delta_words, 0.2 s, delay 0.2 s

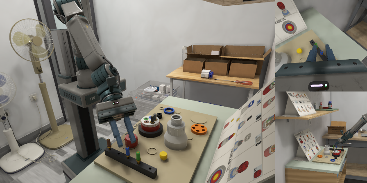R -48 296 375, 32 61 -73, -91 -1 -40, 26. Camera 394, -2 38 93, 100 6 0

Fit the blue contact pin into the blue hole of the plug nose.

R right 1 down 20 away 1
